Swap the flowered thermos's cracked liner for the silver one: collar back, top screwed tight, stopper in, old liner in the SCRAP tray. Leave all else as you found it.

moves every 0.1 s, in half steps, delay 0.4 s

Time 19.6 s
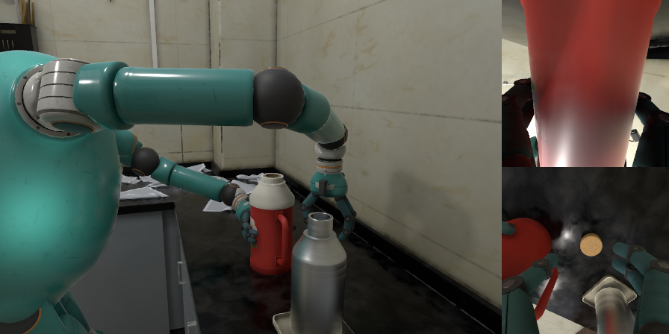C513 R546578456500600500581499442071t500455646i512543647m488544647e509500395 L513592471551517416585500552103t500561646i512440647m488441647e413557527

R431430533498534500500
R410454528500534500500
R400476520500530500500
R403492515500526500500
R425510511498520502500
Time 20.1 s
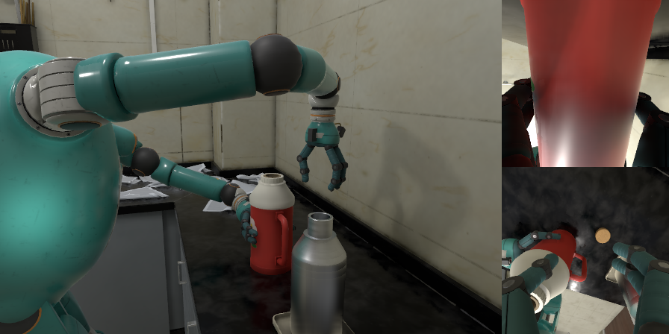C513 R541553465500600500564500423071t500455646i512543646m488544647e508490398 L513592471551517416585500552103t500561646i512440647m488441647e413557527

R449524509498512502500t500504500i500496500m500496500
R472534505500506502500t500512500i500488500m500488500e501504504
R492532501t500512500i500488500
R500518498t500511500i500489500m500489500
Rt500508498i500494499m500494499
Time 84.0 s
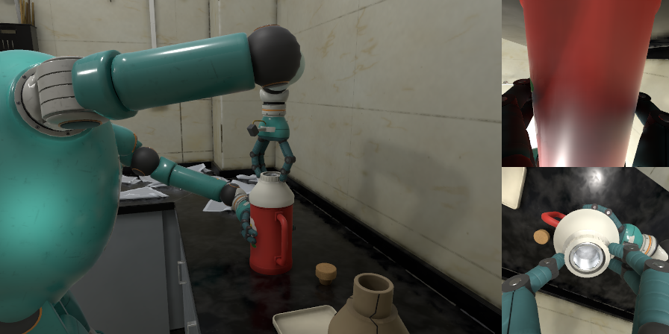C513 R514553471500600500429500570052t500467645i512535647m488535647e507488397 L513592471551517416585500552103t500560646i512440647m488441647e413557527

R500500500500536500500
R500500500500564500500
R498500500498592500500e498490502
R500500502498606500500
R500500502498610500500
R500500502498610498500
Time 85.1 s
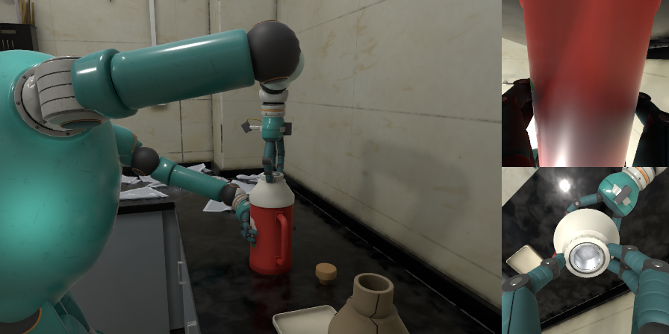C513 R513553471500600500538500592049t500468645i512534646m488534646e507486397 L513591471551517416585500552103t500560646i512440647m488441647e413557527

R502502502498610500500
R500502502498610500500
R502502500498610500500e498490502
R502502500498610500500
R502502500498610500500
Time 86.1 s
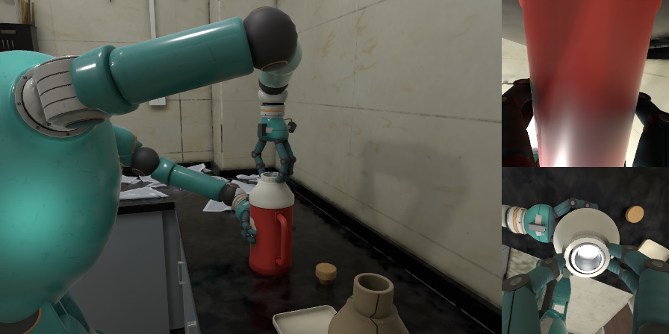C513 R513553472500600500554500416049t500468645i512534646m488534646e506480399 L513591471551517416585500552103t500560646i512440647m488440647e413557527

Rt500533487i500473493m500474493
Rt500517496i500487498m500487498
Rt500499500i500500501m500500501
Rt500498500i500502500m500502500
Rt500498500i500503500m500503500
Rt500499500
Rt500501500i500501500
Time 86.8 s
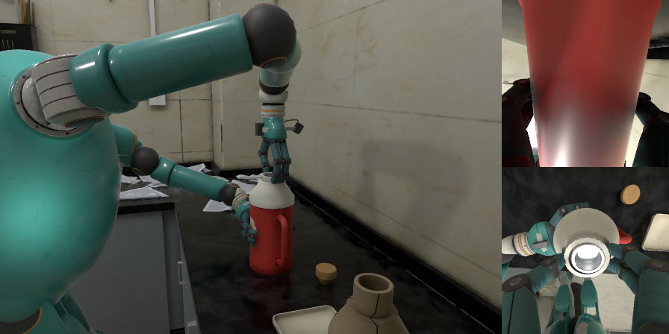C513 R513553472500600500540500408050t500467645i512534646m488534646e506480399 L513591471551517416585500552103t500560646i512440647m488440647e413557526

R500500498500486500500t500498500i500502500m500502500
R500500498500464500500
R500500500502436500500
R498500500502410500500t500499500e502506498
R498500498500396500500
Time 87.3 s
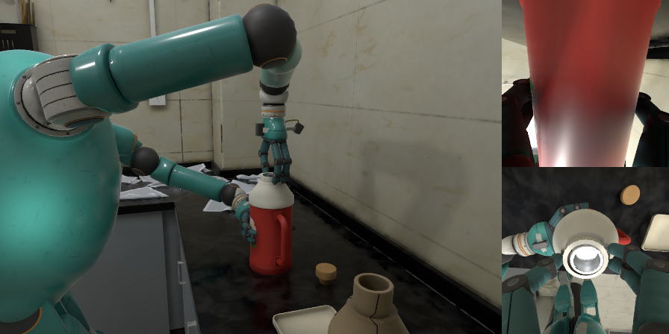C513 R513553472500600500544500410057t500463645i512537646m488537647e506480399 L513592471551517416585500552103t500560646i512440647m488440647e413557527

R500500500502392502500t500500499
R500500500502390502500t500499500e502508498
R502500498502390500500
R500500500502392500500
R500502500500392500500e502506500
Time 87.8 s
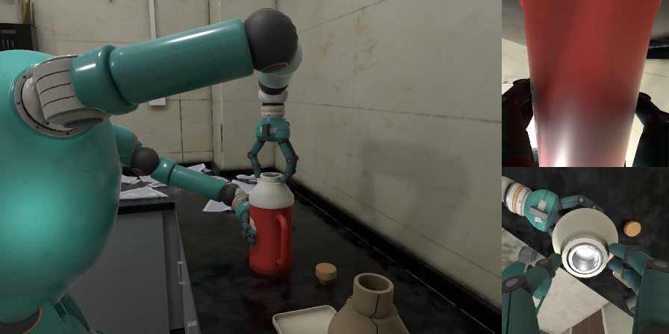C513 R513553472500600500592500461060t500461645i512538646m488538647e506482398 L513592471551517416585500552103t500560646i512440647m488440647e413557527

R500500500500392500500m500501500
R500500500502392500500
R502500500502392500500
R502500500502390500500e500504500
R500502500500390502500i500501500
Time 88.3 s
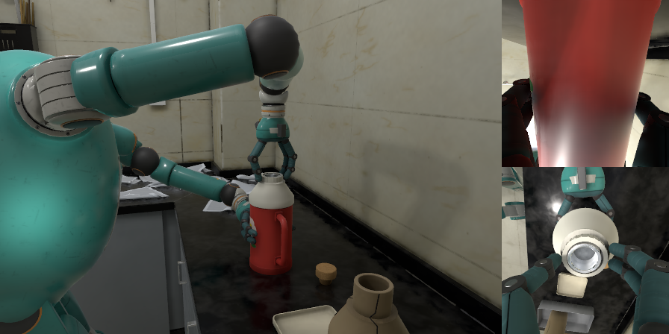C513 R513553472500600500581500559061t500460645i512538646m488538647e507484398 L513592471551517416585500552103t500560646i512439647m488440647e413557527

R500500500500392500500
R502502500502392500500e502506500
R502500500502392500500
R500500500502392500500
R500500502502390500500t500501500i500499500m500499500
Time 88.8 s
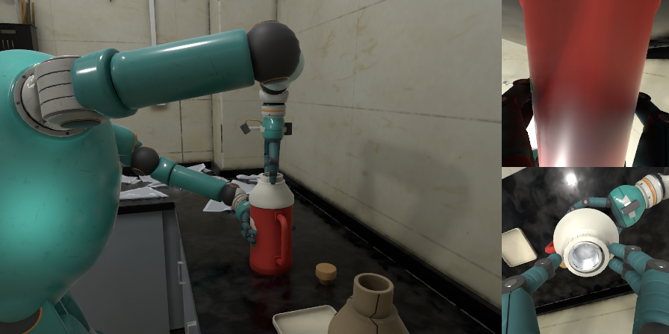C513 R513553471500600500481500598062t500460645i512539646m488539646e507487397 L513592471551517416585500552103t500560646i512439647m488440647e413557526

R500500500500390500500t500503500i500498500m500498500e500504502
R500500500500392500500t500510499i500492499m500492499
R500500500500420500500t500504500i500497500m500497500
R500502500500464500500t500499500i500500501m500500501
Ri500501501m500501501
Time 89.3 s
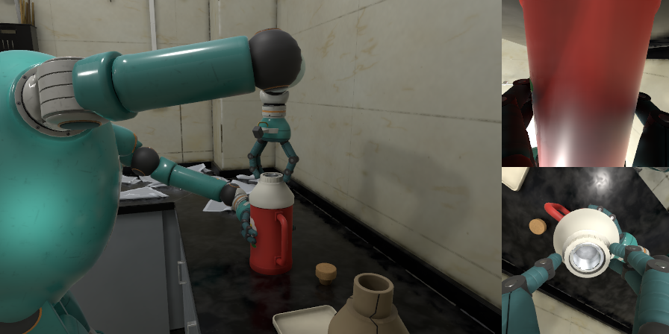C513 R514553472500600500406500534061t500461645i512538646m488538647e508489397 L513592471551517416585500552103t500560646i512440647m488440647e413557527

Rt500497500i500501500 Lt500465499i500533500m500529500
Rt500500501i500499500m500499500
Rt500505500i500495499m500495499
Rt500505500i500495500
Rt500505500i500499500m500500499
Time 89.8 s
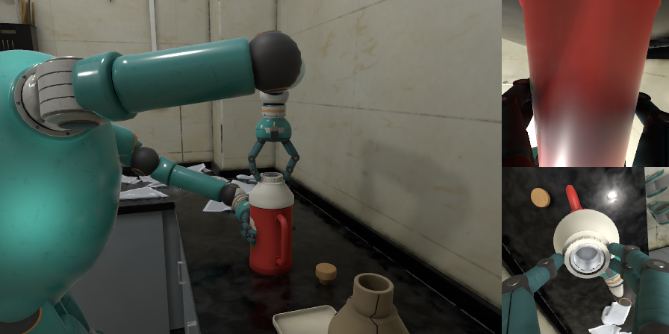C513 R514554472500600500400500499058t500462645i512537647m488538647e508490397 L513592471551517416585500552103t500560646i512440647m488440647e413557527

Rt500507499i500495499m500495499
Rt500520495i500484497m500484497
Rt500531489i500474494m500473494
R500498500500514500500t500534487i500472493m500472493
R500498500500536500500t500534486i500471492m500471492
R500500500500562500500e498490500
R498500500500586500500
R498500500498600500500
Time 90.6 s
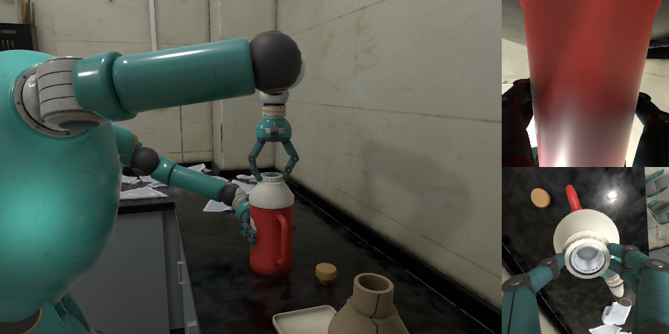C513 R514554472500600500400500500050t500467645i512534646m488535646e508490397 L513592471551517416585500552103t500560646i512440647m488441647e413557527

R500500500498604500500
R500500500498604500500e500490500
R500500500498606498500
R500500500498606498500
R500500500500606500500
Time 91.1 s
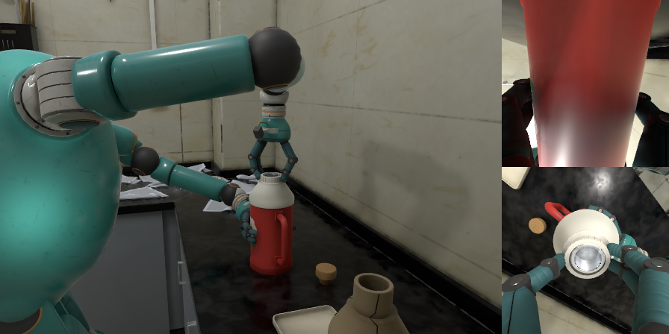C513 R513554471499600500425499566050t500468645i512534646m488535646e507488397 L513591471551517416585500552103t500560646i512440647m488441647e413557526

R500500500498606500500e496488501
R500500500498604500500
R500500502498604498500
R500500500496606501500
R500502500498606500500e499490504
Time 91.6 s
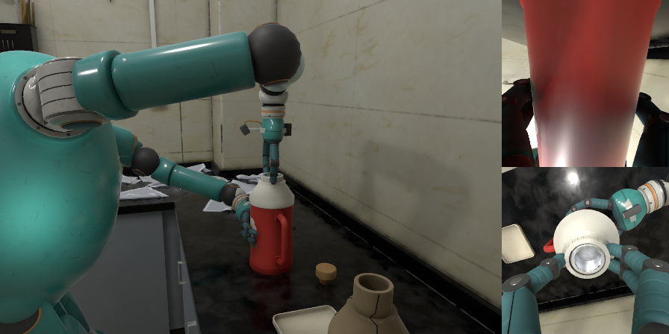C513 R513554471500600501505499600050t500468645i512534646m488535646e507487397 L513591471551517416585500552103t500560646i512440647m488441647e413557527

R502502500498606500500
R502502500498604500500
R502502502498604502500e499490504
R502502500498586502500
R502502500498556500500
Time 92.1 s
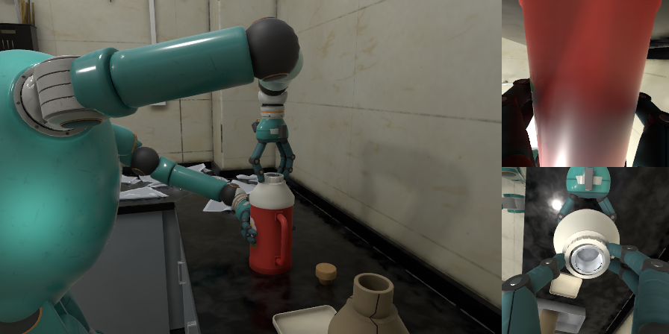C513 R513554472500600501591499542050t500468645i512534646m488535646e507484397 L513591471551517416585501552103t500560646i512440647m488441647e413557527

R502500498498538500500
R502500498500532502500
R502500500500532502500
R500502500500532500500
R500502500500526500500
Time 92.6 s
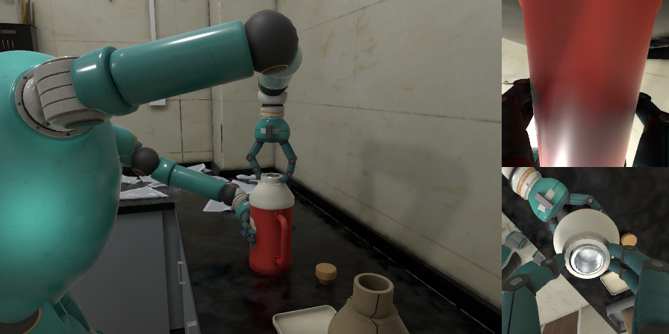C513 R513554472500600500596500472050t500468645i512534646m488535646e506482398 L513591471551517416586500552103t500560646i512440647m488441647e413557527

R502500500500518502500
R502500500500514502500
R502500500500512502500
R500500500500498500500 L500500500500500500500
hold
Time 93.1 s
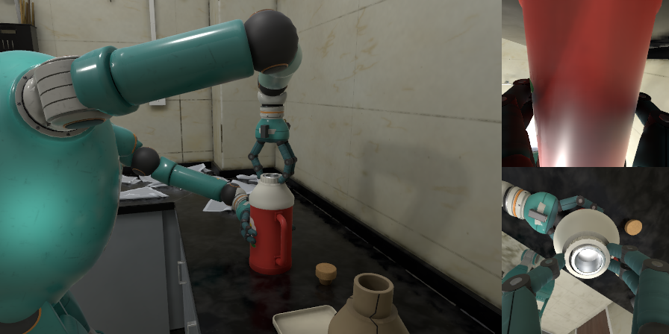C513 R513554472501600500585500447050t500468645i512534646m488535646e506482398 L513591471551517415586500551103t500560646i512440647m488441647e413557527

hold
hold
hold
Rt500528491i500477495m500477495
Rt500511498i500491499m500491499
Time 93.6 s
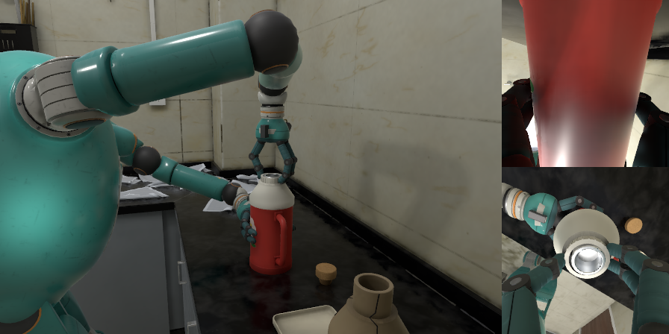C513 R513554472501600500583500445050t500468645i512534646m488535646e506482398 L513591471549517415587500550103t500560646i512440647m488441647e414556527

Rt500499500i500501500m500501500
Rt500498500i500502500m500502500
Rt500498500i500503500m500503500
hold
Rm500501500
Rm500499500
Rt500501499m500499500
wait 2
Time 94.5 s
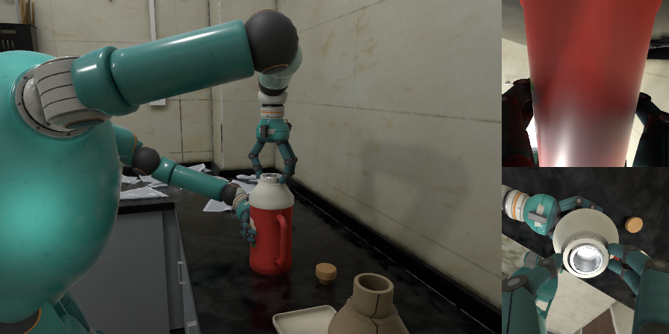C513 R513554472500600500583500444057t500463645i512537647m488537646e506482398 L513592471550517415586500551103t500560646i512440647m488441647e413557527

R500482500t500496500i500503500m500503500
R504466497
R516464487t500495500
R532474476t500498500
R556482460
R574492446t500500501
R581514441e498508464
R579538443
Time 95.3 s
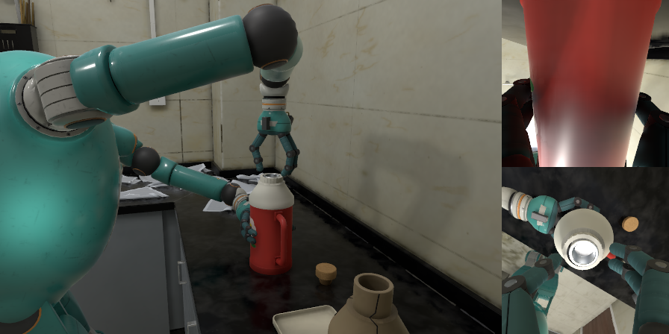C513 R516548470500600500583500444063t500459645i512539646m488539646e506480395 L513592471550517415586500551103t500560646i512440647m488441647e413557527

R565564454
R546588463500502500500
R530600476
R520606484
R516608489e508546513
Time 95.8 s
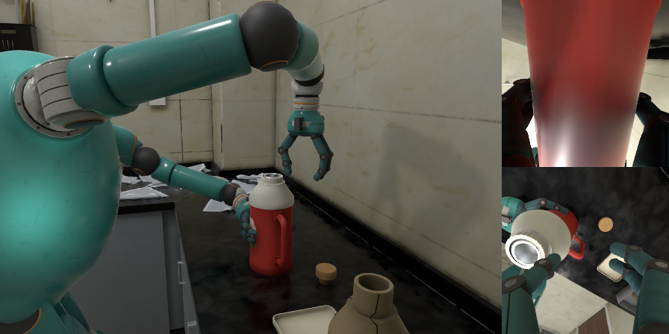C513 R536551456500600500583500444064t500459646i512540646m488539646e506484387 L513592471550517415586500551103t500560646i512440647m488441647e413557527

R514608489e507546517
R512600490e505548515
R513590492e503548516
R509568494e500538512
R505542495e499524508
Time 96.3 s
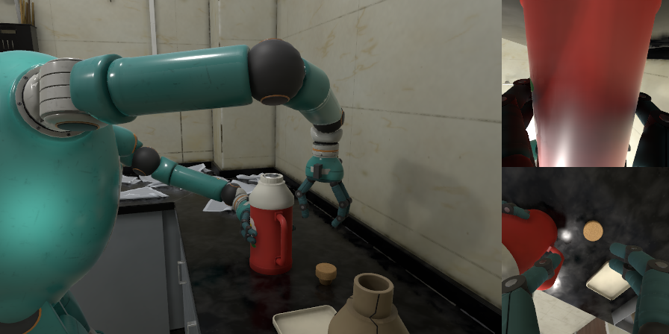C513 R543577450499600500582500443064t500459646i512540646m488539646e508495388 L513592471550517415586500551103t500560646i512440647m488441647e413557527

R504518497
hold
hold
hold
R500500500
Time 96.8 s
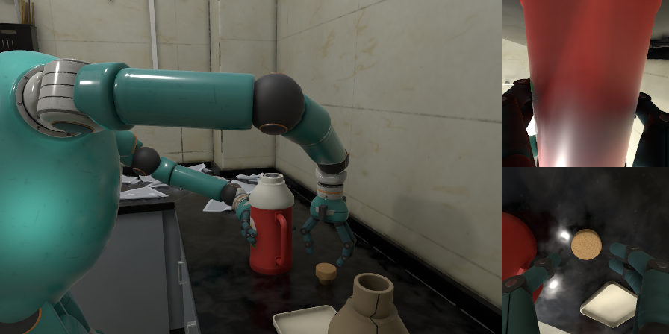C513 R546598448500600500582500443064t500459646i512540646m488539646e508506392 L513592471550517415586500551103t500560646i512440647m488441647e413557527

R500504500
R500518502
R501532504t500504500i500496500m500496500
R501538504t500512500i500488500m500488500
R500536502
R500520500t500502499i500499500m500499500
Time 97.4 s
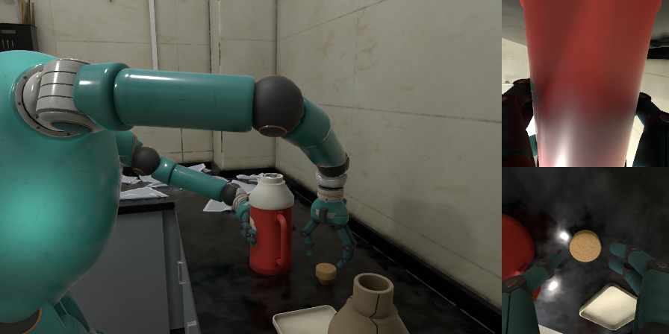C513 R546600448500600500582500443064t500459646i512540646m488539646e508508393 L513592471550517415586500551103t500560646i512440647m488441647e413557527

R500506500t500505499i500496500m500496500
Rt500509498i500494499m500494499
Rt500512498i500491499m500491499
Ri500492498
Rt500510498i500491498m500491498
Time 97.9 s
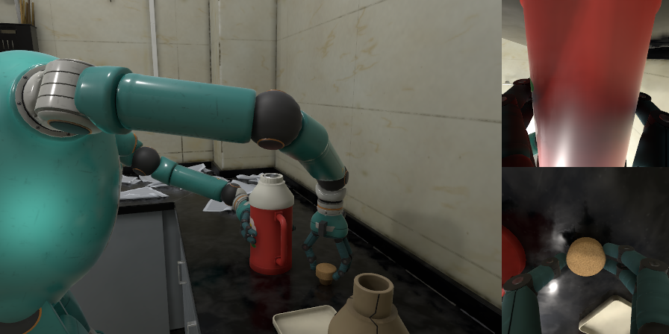C513 R546607449500600500582500443047t500467646i512531647m488531647e508512395 L513592471550517415586500551103t500560646i512440647m488441647e413557527

R500500500
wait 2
R498482500
R498462500
R495438505
R487422508e501450484
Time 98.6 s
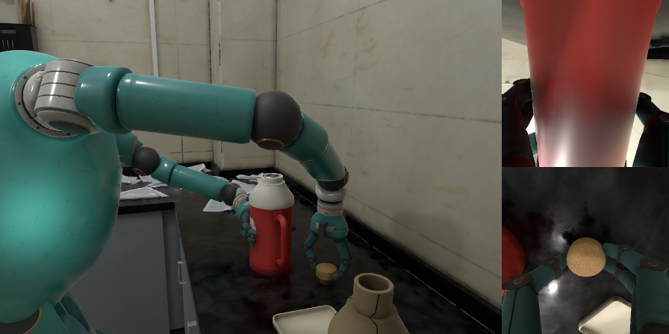C513 R546607449500600500582500443042t500470645i512529646m488529646e508512395 L513592471550517415586500551103t500560646i512440647m488441647e413557527

R482406513e499440484
R480396514e497440482
R480388514e495442483
R478388514e494446487
R476388516e490448492
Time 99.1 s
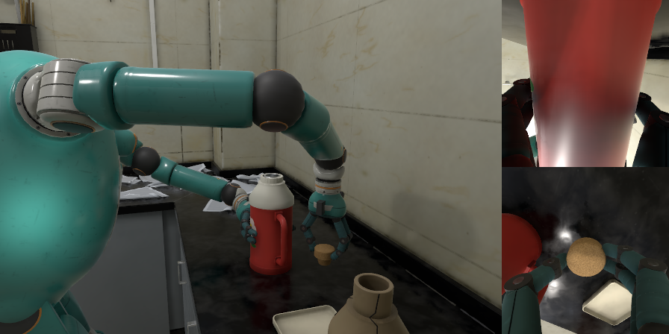C513 R544593450500600500582500443042t500470645i512529646m488529646e509504392 L513592471550517415586500551103t500560646i512440647m488441647e413557527

R475392519e491452497
R466398526e491454504
R453410533
R437420546
R424446554
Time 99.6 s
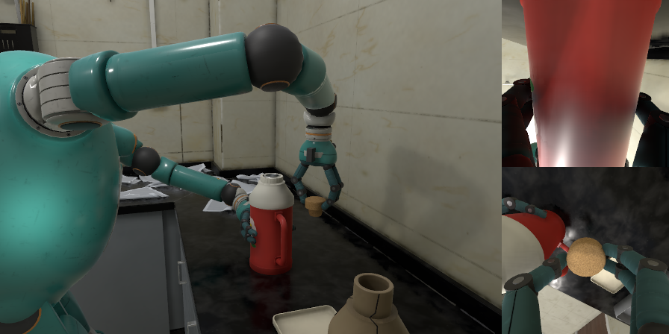C513 R537559455500600501582500443042t500470645i512529646m488529646e506486388 L513591471550517415586500551103t500560646i512440647m488441647e413557527

R424468554
R433488546
R455508532
R477518518e501500518
R493516505
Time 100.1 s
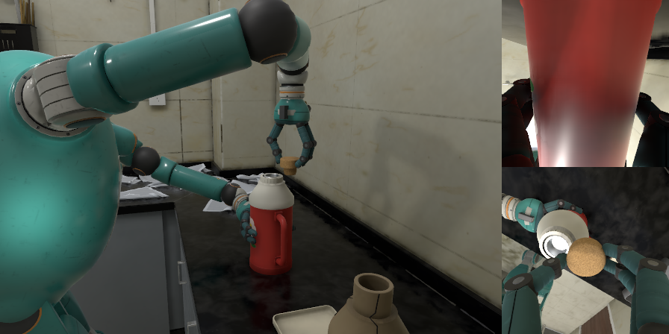C513 R522541466500600501582500443042t500470645i512529646m488529646e505479392 L513592471550517415586500551103t500560646i512440647m488441647e413557526

R498504502
hold
hold
Rt500514496i500489498m500489498
R500504500t500527490i500479494m500478494
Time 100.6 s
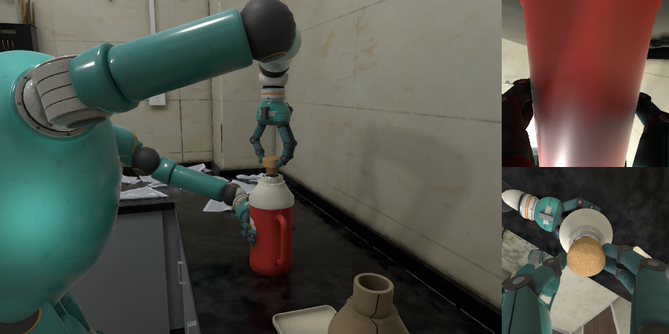C513 R513543472500600500582500443042t500470645i512529646m488529646e505478398 L513592471550517415586500551103t500560646i512440647m488441647e413557527

R500508500t500540480i500468488m500468488
R500510500t500541478i500468487m500467487
R500510500t500540479
R500510500t500538481i500468488m500468488
R500510498
R498510498
R498510500
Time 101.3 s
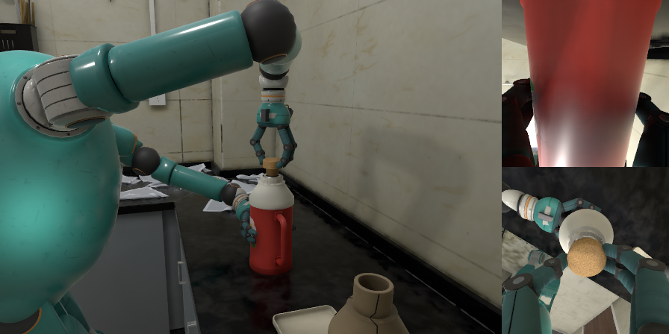C513 R513545472500600500582500443039t500472644i512528646m488528646e505478398 L513592471550517415586500551103t500560646i512440647m488441647e413557527

R500510500
R500516500
R500518500
R500522500
R500522502
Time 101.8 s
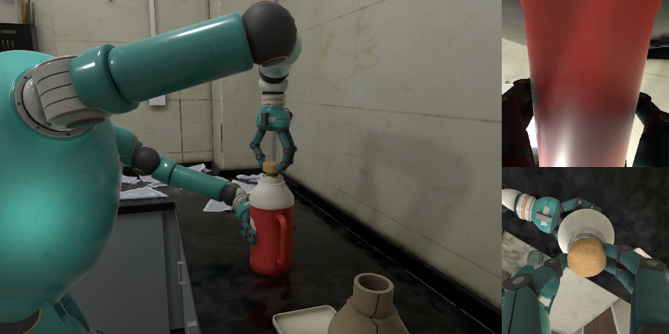C513 R513547472500600501582500443039t500472644i512528646m488528646e506479398 L513592471550517415586500551103t500560646i512440647m488441647e413557527

R500522502
R500522500
R500522500
R500520500
R500524500
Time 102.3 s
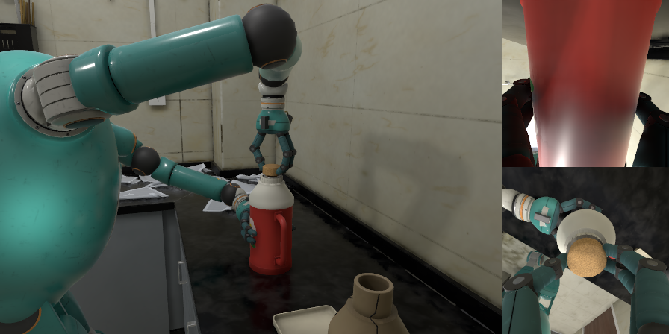C513 R513549472500600501582500443039t500472644i512528646m488529646e506480398 L513592471550517415586500551103t500560646i512440647m488441647e413557527

R500528500
R500532500
R502502502500500500500 L502502502
R502500500498500502500
R502502502500500502500t500538481m500467488
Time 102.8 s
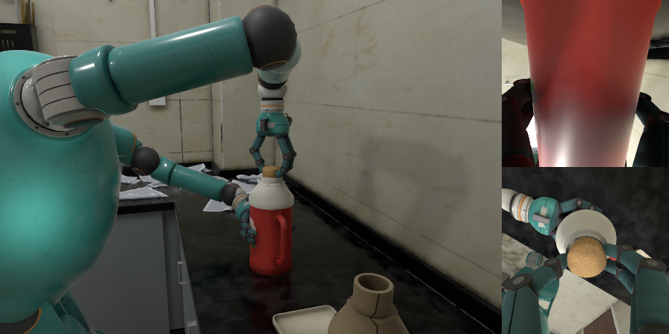C513 R513550472501600501582500443039t500473644i512528646m488529646e506481398 L513592471550517415586500551103t500561646i512440647m488441647e413557526

hold
hold
hold
R500500500
R500498500500498502500
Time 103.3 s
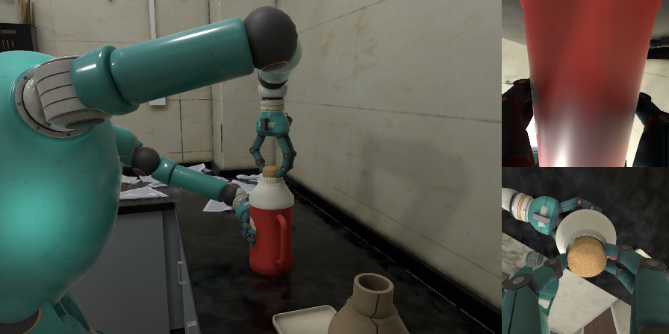C513 R513550472501600500582500443039t500473644i512529646m488529646e506481398 L513592471550517415586500551103t500560646i512440647m488441647e413557527

hold
hold
Rt500530487i500474491m500474491 Lt500474501i500524502m500522502
Rt500511497i500491498m500491498 Lt500491501i500508501m500508501
R500500500t500499500i500501500m500501500 Lt500501500i500499500m500499500
Rt500498500i500502500m500502500 Lt500502500i500498500m500498500
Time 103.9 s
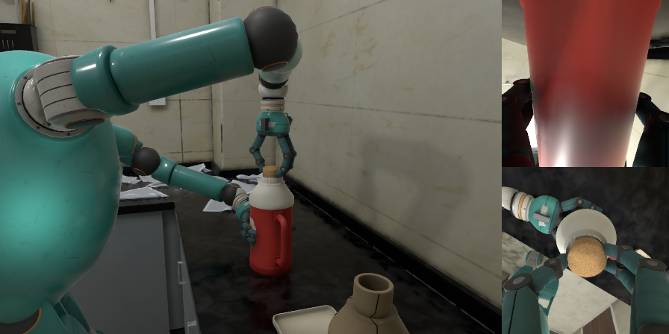C513 R513550472500600500583500444039t500473644i512529646m488529646e506481398 L513592471550517415586500551103t500560646i512440647m488441647e413557527

Rt500498500i500502500m500502500 Lt500503500i500497500m500497500
Lt500503500i500497500m500497500
Lt500504500i500497500m500496500
Lm500498500
Rt500501500 Li500499500
hold
Rt500498500i500504500m500503500 Lt500503500i500497500m500497500
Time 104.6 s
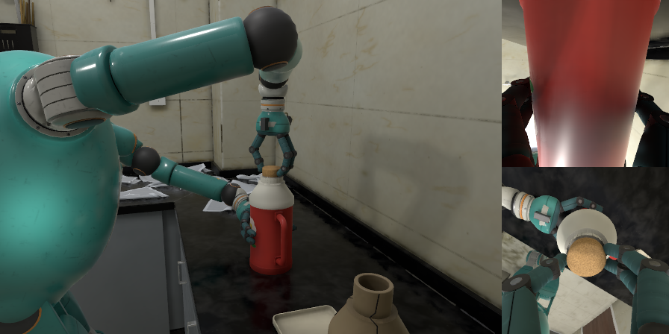C513 R513550472500600500583500444045t500469644i512531647m488531646e506481398 L513592471550517415586500551112t500564646i512436646m488436647e413557527

Rt500496500 Lt500504500m500496500
Rt500495501m500503500 Lt500503500i500497500
Rt500496501
Rt500498501
hold
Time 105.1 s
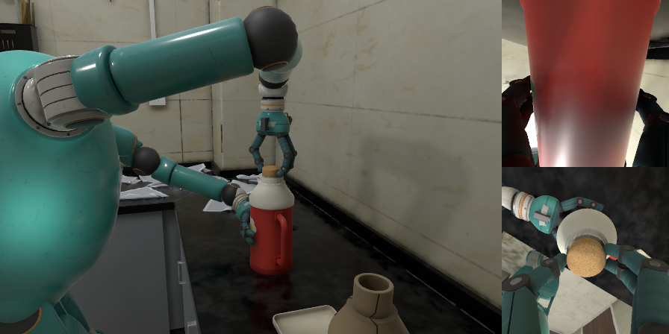C513 R513550472500600500583500444046t500469645i512532647m488532646e506481398 L513592471550517415586500551118t500568646i512433646m488434646e413557527

R500498500t500496500i500504500m500505500 L498500502t500503500i500497500m500497500
R500486500t500488500i500513500m500513500 L492498512t500504500i500496500m500496500
R500468500t500488500m500513500 L484494527
R496448499 L473492545
R489434498t500496500 L466490559
R466438494 L461486566
R443450486 L461482566
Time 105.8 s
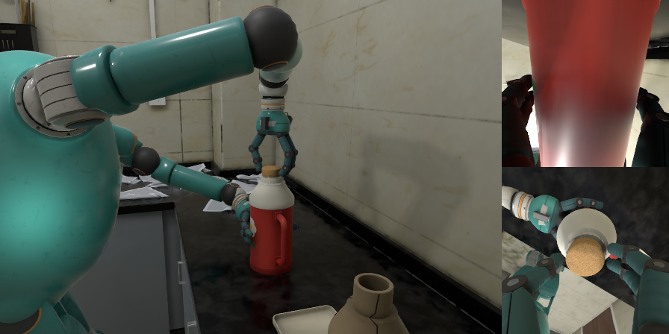C513 R513548472500600500583501444067t500458646i512541647m488541647e506480398 L512591473550517415586500551126t500574645i512427646m488427646e411557530

R426456481e487466482 L461474566
R417460478498500500500 L463462565
R419466480 L464458561
R430470482 L471458552
R449478487 L478466538
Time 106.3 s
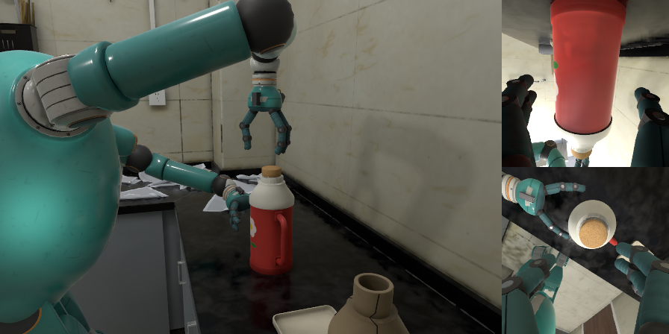C513 R504532470500600501583501444079t500452646i512547647m488548646e503472394 L503587489550517415586500551126t500575645i512426646m488426646e400556544

R468486491 L486478525
R485494497 L494490511
R496498499
hold
hold
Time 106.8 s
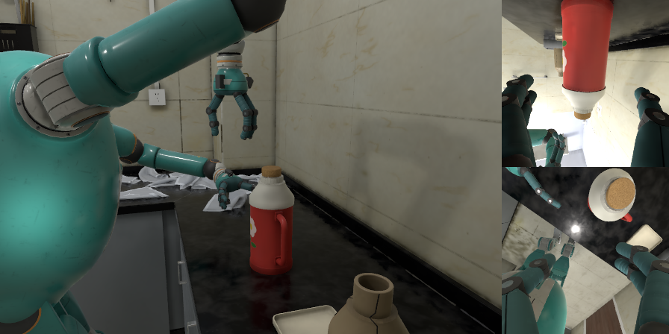C513 R485524465500600500583500444079t500451646i512547647m488548646e501466392 L494577503550517415586500551126t500575645i512426646m488426646e391551555

hold
hold
hold
hold
hold
